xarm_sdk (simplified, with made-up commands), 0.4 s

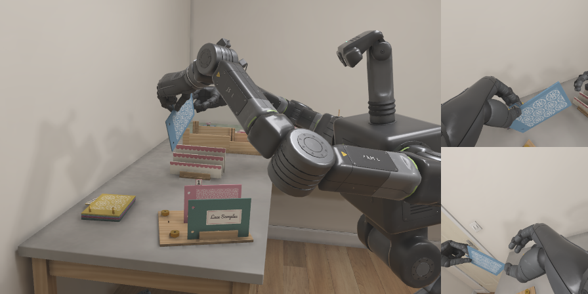R 516 -272 320, 44 86 -27, 90 -42 10, 27, tips 15 25 125, 24 68 125, 6 68 125, -10 40 66, -21 39 60. L 593 -99 332, -2 -59 -81, -90 36 -25, 0, tips 15 -42 123, 23 -54 125, 7 -54 125, -10 -43 55, -22 -42 51. Base. Camera 633 942 477, -15 -96 -23, -99 15 4
right.set_servo_cartesian([516.0, -271.8, 320.4, 159.7, -73.0, 84.2])
right.set_gripper_position(242)
right.move_thumb(15.0, 25.4, 124.7)
right.move_index(23.9, 67.6, 125.3)
right.move_middle(6.0, 67.9, 125.4)
right.move_ring(-10.2, 40.3, 66.0)
right.move_little(-21.4, 38.9, 59.7)
left.set_servo_cartesian([592.7, -98.9, 332.3, -162.8, -32.5, -121.5])
left.set_gripper_position(0)
left.move_thumb(15.4, -42.5, 123.2)
left.move_index(23.2, -53.7, 125.2)
left.move_middle(7.0, -53.7, 124.8)
left.move_ring(-10.4, -43.4, 55.5)
left.move_little(-22.1, -42.1, 50.8)
base.move(0.0, 0.0, 0.0)

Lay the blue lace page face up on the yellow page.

right.set_servo_cartesian([516.8, -270.8, 319.8, 158.6, -73.1, 85.3])
right.set_gripper_position(238)
right.move_thumb(15.4, 26.1, 123.9)
right.move_little(-20.6, 39.0, 59.4)
left.set_servo_cartesian([595.2, -101.2, 334.2, -163.3, -33.5, -119.5])
left.move_thumb(21.4, -81.6, 98.3)
left.move_index(18.4, -31.4, 113.4)
left.move_middle(3.9, -32.1, 111.0)
left.move_ring(-10.6, -43.7, 55.3)
left.move_little(-21.4, -41.2, 51.4)
